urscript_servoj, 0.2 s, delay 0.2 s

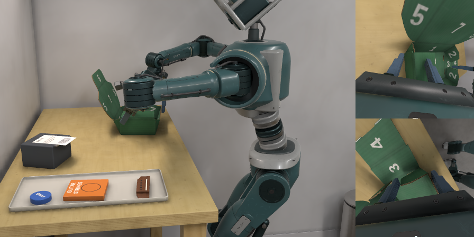R joints 97 39 -100 104 -90 83 -27, 460 -153 53, 5 -3 -100, -100 -3 -5, 79. L joints 87 45 -94 123 -129 60 -84, 483 78 79, 57 -33 -75, 0 -92 40, 52. Torso joints 394. Base. Camera -158 1500 512, 28 -92 -27, -96 -29 0
servoj([1.6870, 0.6763, -1.7449, 1.8127, -1.5671, 1.4541, -0.4670]) # right
rq_move(72) # right
servoj([1.5252, 0.7900, -1.6402, 2.1440, -2.2507, 1.0545, -1.4701]) # left
rq_move(134) # left
set_torso([0.394])
set_base([0.000, 0.000, 0.0000])

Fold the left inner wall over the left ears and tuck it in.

servoj([1.6872, 0.6759, -1.7449, 1.8118, -1.5670, 1.4539, -0.4675]) # right
rq_move(73) # right
servoj([1.5252, 0.7898, -1.6392, 2.1446, -2.2504, 1.0557, -1.4700]) # left
set_base([0.000, 0.000, -0.0001])
